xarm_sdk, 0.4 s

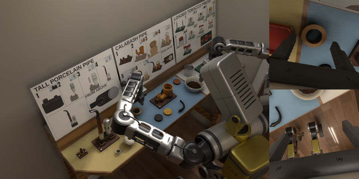R 410 -191 182, 0 0 -100, 0 -100 0, 110. L 503 215 51, 0 -1 -100, 24 -97 1, 72. Base. Camera -312 658 1109, 63 -33 -70, -47 -88 0
right.set_servo_cartesian([410.2, -190.9, 181.6, -180.0, 0.0, 0.0])
right.set_gripper_position(850)
left.set_servo_cartesian([503.2, 214.9, 51.5, 179.5, -0.2, 14.1])
left.set_gripper_position(554)
base.move(0.0, 0.0, 0.0)

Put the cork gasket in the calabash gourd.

right.set_servo_cartesian([410.2, -190.9, 181.8, -179.9, 0.0, 0.0])
left.set_servo_cartesian([503.1, 215.1, 27.8, 180.2, -0.1, 14.2])
